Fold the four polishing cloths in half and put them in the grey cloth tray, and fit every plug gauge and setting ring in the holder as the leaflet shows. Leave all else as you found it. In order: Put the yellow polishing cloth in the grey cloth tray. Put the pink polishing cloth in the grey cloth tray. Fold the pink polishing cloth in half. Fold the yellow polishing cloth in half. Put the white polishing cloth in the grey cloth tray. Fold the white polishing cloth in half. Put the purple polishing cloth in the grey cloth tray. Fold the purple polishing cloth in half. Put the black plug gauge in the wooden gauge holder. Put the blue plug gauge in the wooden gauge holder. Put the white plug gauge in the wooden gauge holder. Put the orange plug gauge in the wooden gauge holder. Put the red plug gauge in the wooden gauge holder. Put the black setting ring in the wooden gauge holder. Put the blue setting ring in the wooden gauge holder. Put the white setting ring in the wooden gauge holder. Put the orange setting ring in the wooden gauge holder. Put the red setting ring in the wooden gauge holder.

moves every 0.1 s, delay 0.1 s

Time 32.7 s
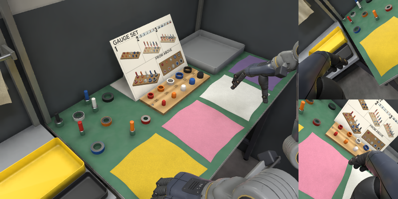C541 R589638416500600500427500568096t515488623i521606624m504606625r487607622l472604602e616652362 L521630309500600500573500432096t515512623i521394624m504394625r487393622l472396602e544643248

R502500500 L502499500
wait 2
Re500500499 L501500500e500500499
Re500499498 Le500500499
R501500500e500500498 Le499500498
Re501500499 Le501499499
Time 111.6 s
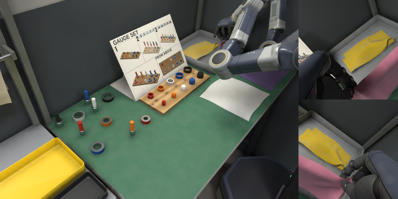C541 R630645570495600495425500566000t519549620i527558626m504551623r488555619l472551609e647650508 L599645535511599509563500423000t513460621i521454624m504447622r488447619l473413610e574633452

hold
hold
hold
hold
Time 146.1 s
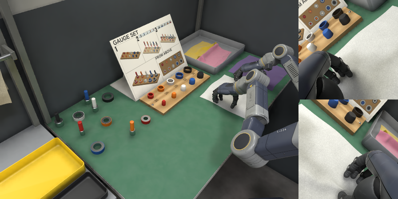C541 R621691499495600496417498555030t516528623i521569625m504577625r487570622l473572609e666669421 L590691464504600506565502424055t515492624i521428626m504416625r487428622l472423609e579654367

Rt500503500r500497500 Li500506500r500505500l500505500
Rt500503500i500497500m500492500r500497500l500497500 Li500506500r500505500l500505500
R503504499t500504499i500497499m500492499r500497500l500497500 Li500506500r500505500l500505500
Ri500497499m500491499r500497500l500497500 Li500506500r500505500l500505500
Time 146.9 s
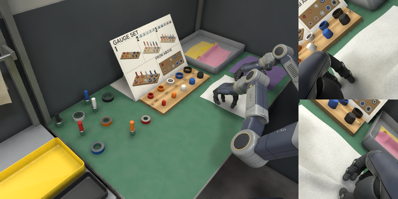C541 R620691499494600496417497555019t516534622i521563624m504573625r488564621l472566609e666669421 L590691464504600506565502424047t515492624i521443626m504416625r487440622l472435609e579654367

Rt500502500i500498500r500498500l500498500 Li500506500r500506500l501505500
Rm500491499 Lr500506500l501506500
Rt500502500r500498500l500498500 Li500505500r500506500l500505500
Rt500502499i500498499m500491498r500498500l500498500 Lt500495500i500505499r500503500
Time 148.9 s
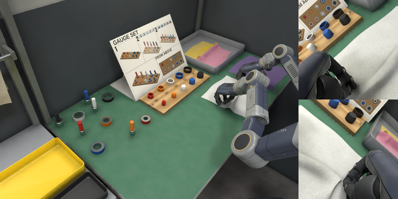C541 R620691499494600496417498555000t516550619i516557625m503557624r488552622l473554609e666669421 L589691464503600507564503424000t510453622i521454624m504438624r488445622l473451610e579654366

Rr500499500 Lt505501502
Ri504479491 Lt505500502i500497501
Rl500499500 L500500500500500500500t506492497i499505498m500501500r500502499l500495500
L501500500t508479489i499513494m500506499r500504498l500496500
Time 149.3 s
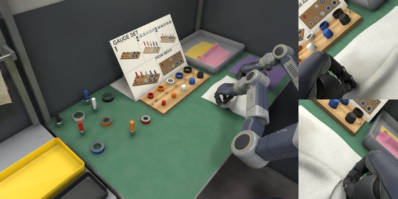C541 R620691499494600496417498555000t516550619i516557625m504557625r488551621l472553609e666669421 L590691464504600506564503424000t510450623i521451625m504437624r488445622l473450610e579654366

L501500500499500499500t509467480i498522489m500511497r501505498l500498500
L502496499t510470482i499521489l500501500
Rm501489495 L502491499
L501487500t510473484r500501500
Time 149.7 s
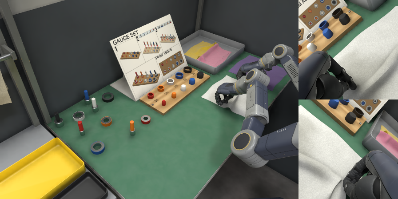C541 R620691499494600496417498555000t516550619i516557625m504557625r488551621l472553609e666669421 L590689463504600506564501424000t510445620i520457623m504437625r489450620l473448609e579654367

L500487500i498516491
L500489500
L501492500t510476484i498513493r500501500l500499500
L501495500
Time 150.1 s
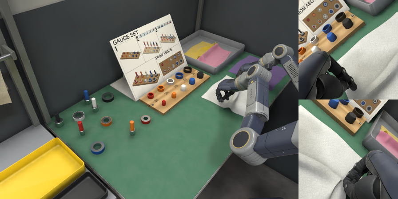C541 R620691499494600496417498555000t516550619i516557625m504557625r488551621l472553609e666669421 L590685463504600506564501424000t510444620i521457623m503437625r488450620l473448609e578653368

hold
Lr500501500
Lt509478485
hold
Lr500501500
hold
L501500501
Lr500501500
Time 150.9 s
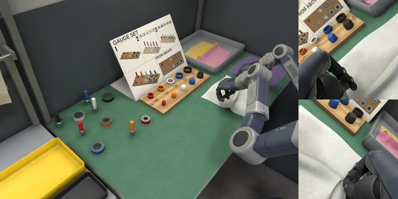C541 R620691499494600496417498555000t516550619i516557625m504557625r488551621l472553609e666669421 L590684464504600506564501424000t511443619i521457623m503437625r488452620l473448609e578652368

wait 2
Lt508480487i498510494m501509496r500499500l500498500
Lt506500499i500494501m501499499r499487503l497488502
L501499499500500501500t504527507i501470505m500483501r498468503l499476503
Lt501550506i502460504m500477501r499466502l500470500
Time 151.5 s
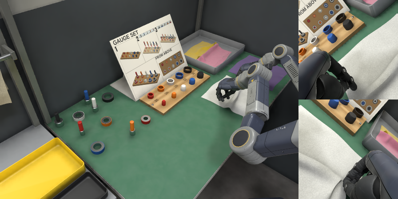C541 R620691499494600496417498555000t516550619i516557625m504557625r488551621l472553609e666669421 L590684464504600506564501424000t511444619i521455623m504436625r488446622l471441611e578652368

L501500499500500501500i501463503r500476500
L501499499500501501500t502532500i499478498m500487499r501488499l502489497
L501499499500501501500i498489498r500492499l501493498
L501499500500500502500r500494499l500493498
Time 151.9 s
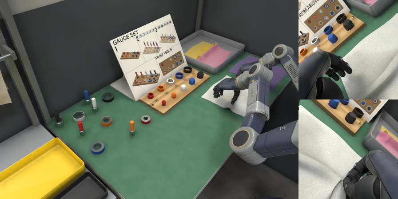C541 R620691499494600496417498555000t516550619i516557625m504557625r488551621l472553609e666669421 L590684463503600506564502423060t513490625i522416626m504414626r487416623l473418611e578652368

L501499500i500498500l500493498
L501499499500501501500l499493498
L501499499500501501500
hold
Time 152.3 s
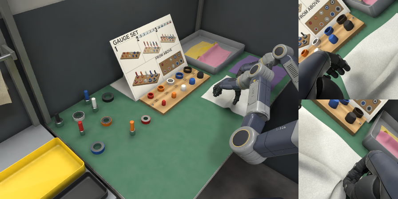C541 R620691499494600496417498555000t516550619i516557625m504557625r488551621l472553609e666669421 L590684463501600506563504423070t515495624i521411625m504411625r487410622l473411609e578652368

L501500500
L501501500
hold
hold
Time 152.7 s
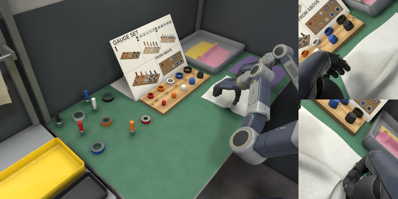C541 R620691499494600496417498555000t516550619i516557625m504557625r488551621l472553609e666669421 L590684463500600506563504423070t515495624i521411625m504411625r487410622l473409609e578652368

hold
L501502500
L501505500
L501508500500500501500
L500508500
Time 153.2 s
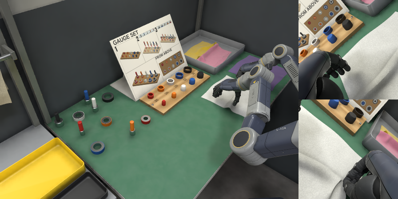C541 R620691499494600496417498555000t516550619i516557625m504557625r488551621l472553609e666669421 L590686463500600506563504423070t515495624i521411625m504411625r487410622l473409609e579653368

L501507500
L501506500
L501505499
L501504499
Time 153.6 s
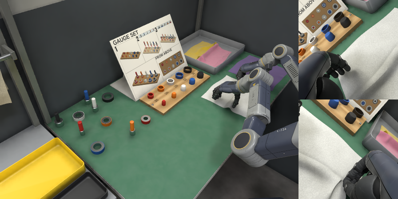C541 R620691499494600496417498555000t516550619i516557625m504557625r488551621l472553609e666669421 L590688463500600506563505423070t515495624i521411625m504411625r487410622l473409609e579654367

hold
L501501500
L500501500
L500501500
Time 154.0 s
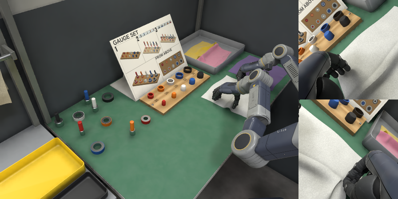C541 R620691499494600496417498555000t516550619i516557625m504557625r488551621l472553609e666669421 L590690463500600506563505423070t515495624i521411625m504411625r487410622l473409609e580654367

L501501500
L501501500
L501502500
hold
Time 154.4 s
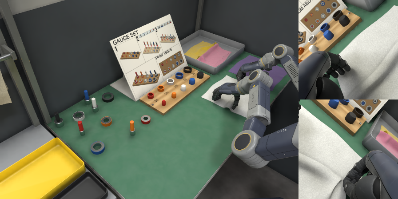C541 R620691499494600496417498555000t516550619i516557625m504557625r488551621l472553609e666669421 L590690463500600506563505423070t515495624i521411625m504411625r487410622l473409609e580655367

hold
L500501500
hold
Lt501500500
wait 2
L501502500t500494500i500505500m500505500r500505500l500505501
Ll500505501
Li500505500m500505500r500505500l500504500
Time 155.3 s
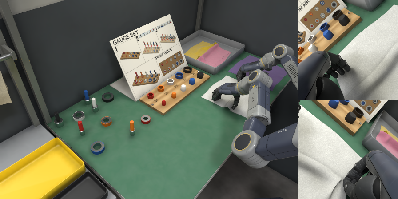C541 R620691499494600496417498555000t516550619i516557625m504557625r488551621l472553609e666669421 L590690463500600505563504423067t514495624i521414625m504413625r487413622l473412610e580655367

Lt501494500i500505500m500505500r500505500l499499499
L500503501t501493500i500505500m500505500r500505500l499497498
Li500505500m500505500r500505500l499497498
Lt501498500i500505500m500505500r500505500l499497498
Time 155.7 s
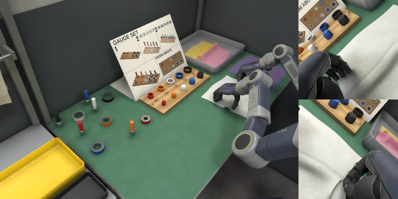C541 R620691499494600496417498555000t516550619i516557625m504557625r488551621l472553609e666669421 L591691463500600505563504422060t514494624i521420625m504419625r487419622l473417611e580655367

L499503500i500505500m500505500r500505500l499497498
Lt501498501i500505500m500505500r500505500l499492498
Li500505500m500505500r500505500
Li500505500m500505500r500505500
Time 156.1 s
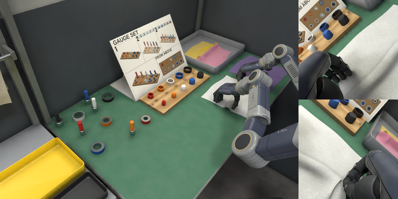C541 R620691499494600496417498555000t516550619i516557625m504557625r488551621l472553609e666669421 L590691463500600505563504423055t514495624i521426625m504425625r487425622l473414610e580655367

Lt501498500i500505500m500505500r500505500
Li500505500m500505500r500505500
Li500505500m500505500r500505500
Li500505500m500505500r500505500
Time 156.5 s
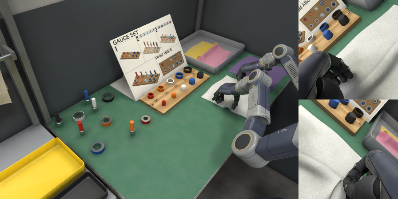C541 R620691499494600496417498555000t516550619i516557625m504557625r488551621l472553609e666669421 L590691463500600505563504423049t514495624i521431625m504431625r487430622l472410609e580655367

Li500505500m500505500r500505500
Li500505500m500505500r500505500
Li500505500m500505500r500505500
Li500506500m500505500r500505500
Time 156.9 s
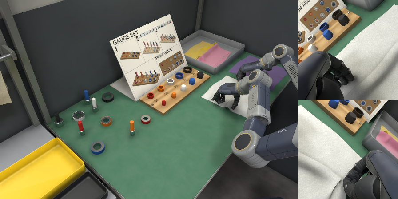C541 R620691499494600496417498555000t516550619i516557625m504557625r488551621l472553609e666669421 L590691463500600505563504423043t515495624i521438626m504438625r487437622l472410609e580655367

Li500506500m500505500r500505500
Li500506500m500505500r500506500
Li500506500m500505500r500506500
L501502500i500506500m500505500r500506500
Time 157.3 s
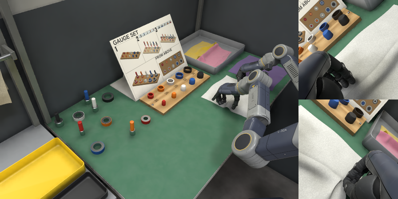C541 R620691499494600496417498555000t516550619i516557625m504557625r488551621l472553609e666669421 L590691463500600505563504423037t515495624i521444626m504443625r488443622l472410609e580655367

Li500506499m500505500r500506500
Li500506499m500505500r500506500
Lm500506500
Lt501489500m500502499r500503499
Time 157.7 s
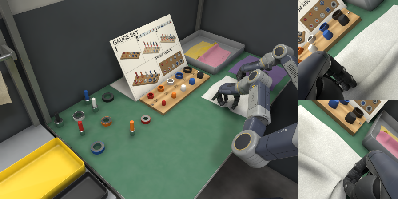C541 R620691499494600496417498555000t516550619i516557625m504557625r488551621l472553609e666669421 L590690463500600505563504423030t514495624i521452625m504449626r487451622l472410609e580655367

Lt502472497i499509496m501506496l501501500
Lt503458491i498516492m501510494
Lt504454488i497517491m501511495l500502501
L500502500t503467488i498511493m501509497l500502501
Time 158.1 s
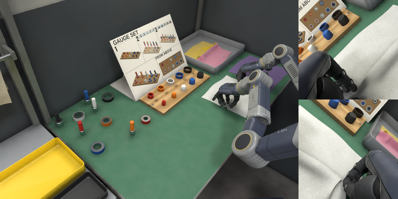C541 R620691499494600496417498555000t516550619i516557625m504557625r488551621l472553609e666669421 L590691463500600505563504423002t516476623i520462621m504455622r488453621l473411609e580655367

Lt503467488
Lt503467487l500501500
L499503500t503466486l500499500
hold
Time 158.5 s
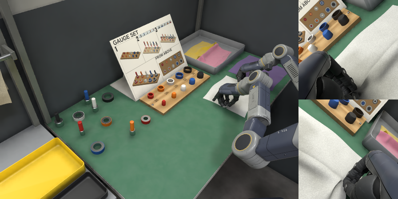C541 R620691499494600496417498555000t516550619i516557625m504557625r488551621l472553609e666669421 L590691463500600506563504423000t516472623i520459622m505459623r488453621l472413610e580655366

hold
hold
R503502500 L500499501t503466486
R504498500 L499495501
R503491500 L499490501
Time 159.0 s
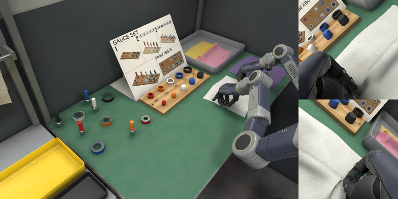C541 R621691499495600496417498555000t516550619i516557625m504557625r488551621l472553609e666669421 L590691463500600505563504423000t516472623i521458622m504459623r488453621l472412610e580655367

R502484499t503522487i503478490r500499500 L500484499
R501479498500501500500 L501479499
R501477498i502477490l500499500 L500477500
R502477498500501500500m500495498r500499500 L499477500500501499500
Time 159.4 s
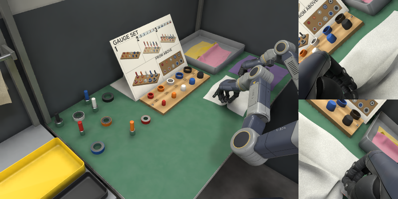C541 R621684499495600495417499556000t516553618i522557625m504550622r488550622l472553609e662667423 L590683464500600506563505423000t516471623i521457623m504458623r488453621l472412610e579652369

R500500499500500500500t499489506i499496500m500503503r500497500l500497500 L500500499500500500500
Rt499490506i501494500m500501503r500497500l500497500
Ri501493499m500501503r500501500l500501500
Rt500504499i500490497m500499500l500503500
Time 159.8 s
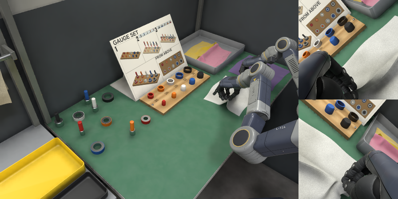C541 R621683499495600495417499556000t516546623i521556627m504551624r488548622l472550609e662667423 L590682464500600506563505423000t516471623i521457623m504458623r488453621l472412610e579653369

Rt502523489i499483493m501494497r500503500 L501500499
Rt505535479i498477489m501490494
Ri497478489
Rt505530481
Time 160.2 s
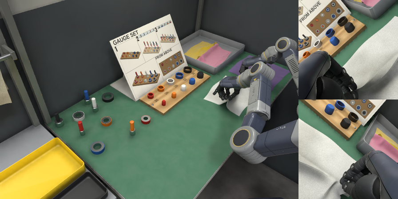C541 R621683499495600495417499556000t515550622i522554626m504550624r488551622l472553609e662667423 L590682464500600506563505423000t516471623i521457623m504458623r488453621l472412610e579653369

Rt505528482
Rt504521488i498485493m500497498r499505501l499504501
Rt501492501i500507500m500512501r499517502l497516503
R501499499501500500500t500464504i499530501m499530502r499535501l500529502
Rt500456504i499532500m499535502r500529500l501529499
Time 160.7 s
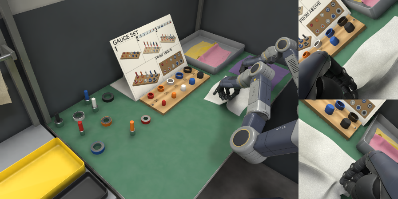C541 R621683499495600495417499556000t515551621i524555626m504552624r487557623l471558610e662667423 L590682464500600506563505423000t516471623i521457623m504458623r488453621l472412610e579653369

R500498499502500500500t500460502i498523500m500525501r501518499l502519497
Ri499514498m501516499r501511498l502510497
R501499499501501500500i499507499m501507499
R501498499501501500500l500507498
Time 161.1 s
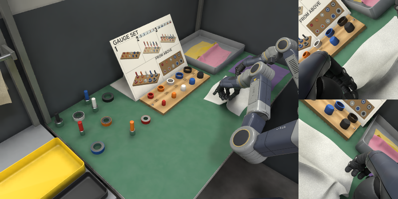C541 R621682499495600497417498556069t515504625i521588626m504588626r487589622l473586610e663668422 L590682464500600506563505423000t516471623i521457623m504458623r488453621l472412610e579653369

R501498499501500500500r500501500l499506498
R500499499501500500500
R500499499501500500500
Rl500502499
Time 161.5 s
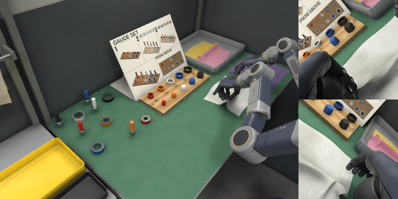C541 R621682499495600498418497557073t515503625i521590625m504590625r487591622l472591609e664668422 L590682464500600506563505423000t516471623i521457623m504458623r488453621l472412610e579653369

hold
hold
hold
Rt500505500i500495500m500495500r500495500l499496500
R500500499t500510500l499497500
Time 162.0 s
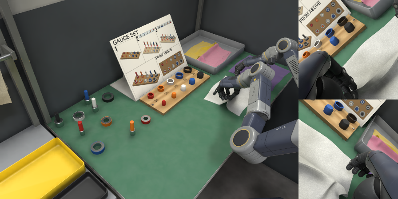C541 R621682499495600499418497556071t515503625i521590625m504590625r487590622l473588610e664668422 L590682464500600506563505423000t516471623i521457623m504458623r488453621l472412610e579653369

R499501499501501500500t500504500i500495500m500495500l499498500
R498503500501502500500t500504500i500495500m500495500r500495500l499502499
R497503500t500501500i500499500m500499500r500495500l499501498
R497505501501502500500t500511499i500495500m500497499
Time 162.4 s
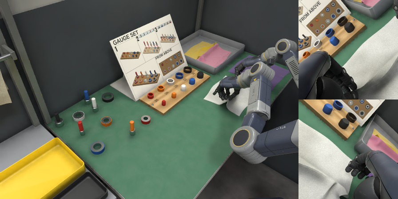C541 R621683499495600500418496558059t515509625i521583625m504584625r487584622l473583611e664668421 L590682464500600506563505423000t516471623i521457623m504458623r488453621l472412610e579653369

R497506500501502499500t500502500i500498500m500498500l500503498
R498505500t500509500i500494500m500496500l500501499
R500505499t500497500i499500500m500499500
R501505499t500497500i500501500
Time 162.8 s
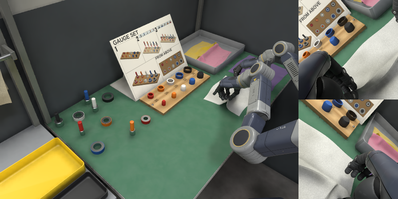C541 R619685499496600501420497559048t515517624i521579625m504581625r487582622l473585609e665668420 L590682464500600506563505423000t516471623i521457623m504458623r488453621l472412610e579653369

R501505499m500501500
R500504499
R500503499
R500502499
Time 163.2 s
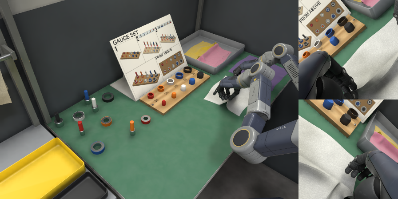C541 R619688499496600501420497559054t515512624i521581625m504581625r487582622l473584609e667669420 L590682464500600506563505423000t516471623i521457623m504458623r488453621l472412610e579653369

R501501499
R501501499
hold
hold
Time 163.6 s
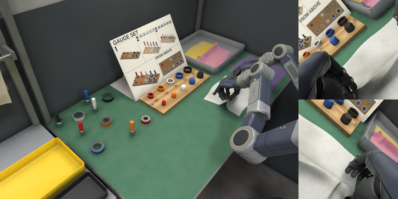C541 R620688499496600501420497559054t515512624i521581625m504581625r487582622l473584609e667669420 L590682464500600506563505423000t516471623i521457623m504458623r488453621l472412610e579653369

R500501499
hold
hold
R501500499
R501501499
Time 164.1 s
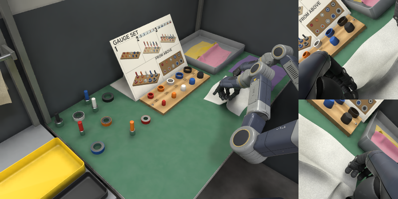C541 R619689499496600501420497559054t515512624i521581625m504581625r487582622l473584609e667669419 L590682464500600506563505423000t516471623i521457623m504458623r488453621l472412610e579653369

hold
R500500499
R500500499
hold
hold
